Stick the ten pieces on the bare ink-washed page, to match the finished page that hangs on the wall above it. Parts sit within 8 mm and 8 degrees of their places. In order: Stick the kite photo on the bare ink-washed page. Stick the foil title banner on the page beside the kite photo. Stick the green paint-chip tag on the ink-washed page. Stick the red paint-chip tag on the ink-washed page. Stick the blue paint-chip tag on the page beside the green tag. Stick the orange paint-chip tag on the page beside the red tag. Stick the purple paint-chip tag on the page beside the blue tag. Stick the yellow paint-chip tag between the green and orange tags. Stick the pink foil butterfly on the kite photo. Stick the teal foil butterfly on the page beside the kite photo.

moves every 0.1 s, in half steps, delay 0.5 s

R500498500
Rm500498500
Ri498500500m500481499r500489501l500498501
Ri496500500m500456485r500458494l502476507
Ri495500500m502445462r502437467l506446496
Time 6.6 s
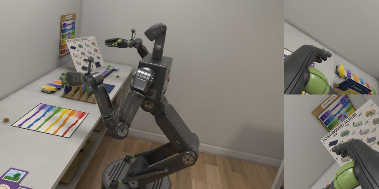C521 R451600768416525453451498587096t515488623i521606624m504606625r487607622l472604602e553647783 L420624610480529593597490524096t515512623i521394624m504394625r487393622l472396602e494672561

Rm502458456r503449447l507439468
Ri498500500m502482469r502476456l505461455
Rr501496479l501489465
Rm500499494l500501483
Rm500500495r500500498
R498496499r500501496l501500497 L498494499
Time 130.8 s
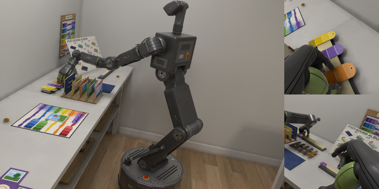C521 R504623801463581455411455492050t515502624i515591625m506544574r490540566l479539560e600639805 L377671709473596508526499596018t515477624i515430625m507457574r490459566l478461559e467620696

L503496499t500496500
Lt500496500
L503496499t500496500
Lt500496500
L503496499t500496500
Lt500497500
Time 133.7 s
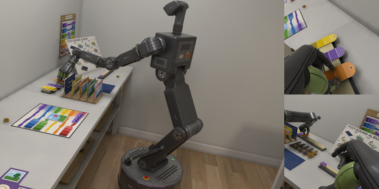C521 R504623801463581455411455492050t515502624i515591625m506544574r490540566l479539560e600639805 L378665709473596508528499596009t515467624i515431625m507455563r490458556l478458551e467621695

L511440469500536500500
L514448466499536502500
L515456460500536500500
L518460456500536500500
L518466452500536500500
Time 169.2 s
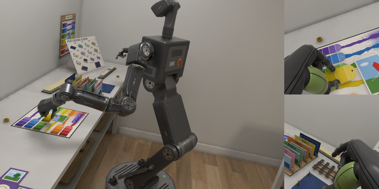C521 R480623739464581455411455490050t515502624i515591625m506544574r490540566l479539560e575639744 L405667557504594535599500489011t515471625i516436626m507455563r490457556l478459551e498634556

Lm500500501
Lm500500501r500501500
L502500501t501490498
hold
hold
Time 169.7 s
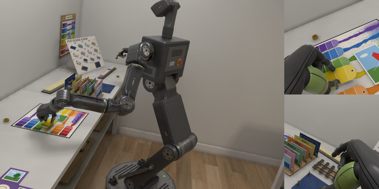C521 R480623739464581455411455490050t515502624i515591625m506544574r490540566l479539560e575639744 L406670556506594535599500484011t515471625i516436626m507455562r490457556l478459551e497633556

hold
L504516505497498501500
L504532508
L503534507498498499500
L501524503
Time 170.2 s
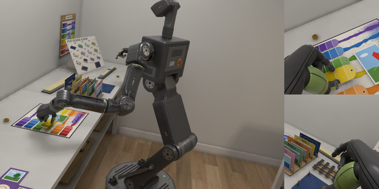C521 R480623739464581455411455490050t515502624i515591625m506544574r490540566l479539560e575639744 L406670556506594535599500484011t515471625i515436626m507455563r490458556l478459551e497633556

L502518501
L502514501
Lt501488497i502511497
Lt501486496i502513496
Lt501485496i502515496r500499500
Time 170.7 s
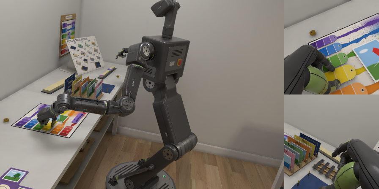C521 R480623739464581455411455490050t515502624i515591625m506544574r490540566l479539560e575639744 L406676557506594533599499485011t515471625i515436626m507455563r490458556l478459551e497635558

Lt501483495i502516495
Lt501482495i502517495
L503508502t501487496i502511496m500500502r500501502l500500501
L503506502t500497499i501501499m500503504r500504504l500501503
Lt500505500i500494500m500501509r500502508l500501505
L502502501t499506500i499494500m500500508r500501507l500501504
L503492502t499507500i499493500m500499506r500500505
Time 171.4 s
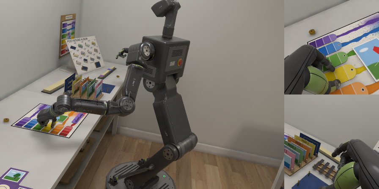C521 R480623739464581455411455490050t515502624i515591625m506544574r490540566l479539560e575639744 L406677557505594533599500485011t515471625i515436626m507455563r490457556l478459551e497635558

L501482503t499507500l500500502
L492480504501500506500t500503500i500498500m500500502r500500501
L483486503500500510500t500499500i500501500
L483498503i500501500l501501502
L488506504501500503500l501501502
L493512503
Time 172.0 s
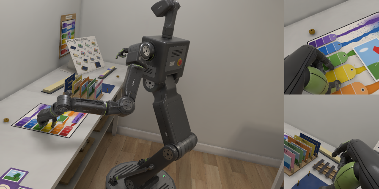C521 R480623739464581455411455490050t515502624i515591625m506544574r490540566l479539560e575639744 L406676557506594533599499485019t515476624i515430625m507456573r490460565l478460556e497635558

L499514502
L502510501
hold
hold
hold
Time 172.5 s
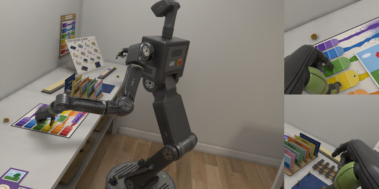C521 R480623739464581455411455490050t515502624i515591625m506544574r490540566l479539560e575639744 L402676558502594534599504485019t515477624i515429625m507457574r490460566l479461559e495636559

Ri500501500
Rt500497500i500505500 Lt498500500
Rt500492500i500510500
Rt500488499i500512499
Rt500489498i500509498
hold
